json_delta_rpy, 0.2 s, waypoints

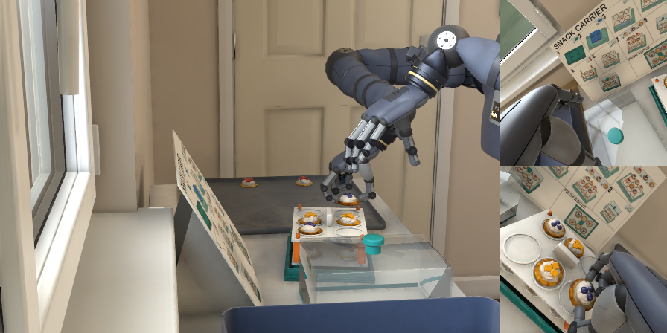R 491 33 885, 0 0 -100, 100 -9 0, 25, tips 17 19 107, 17 73 108, 6 45 64, -10 42 58, -21 42 52. L 534 320 1052, 0 0 -100, -100 0 0, 96, tips 15 12 123, 21 -106 124, 4 -106 125, -13 -107 122, -28 -104 102. Base. Camera 1061 1617 1411, -21 -94 -26, -98 22 0

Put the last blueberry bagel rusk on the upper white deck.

{"right": {"position": {"x": 0.4, "y": -0.3, "z": -10.2}, "rotation": {"roll": 0.0, "pitch": 0.1, "yaw": -0.1}, "grip": 0.10, "thumb": {"thumb_x": -0.2, "thumb_y": 3.3, "thumb_z": -1.2}, "index": {"index_x": 0.7, "index_y": -4.9, "index_z": -1.7}, "middle": {"middle_x": 0.0, "middle_y": 0.2, "middle_z": 0.6}, "ring": {"ring_x": -0.1, "ring_y": 0.1, "ring_z": -0.1}, "little": {"little_x": 0.6, "little_y": -0.4, "little_z": 0.2}}, "left": {"position": {"x": 0.0, "y": -0.1, "z": 0.1}}, "base": {"forward": 0.1, "left": 0.0, "turn_left": 0.0}}
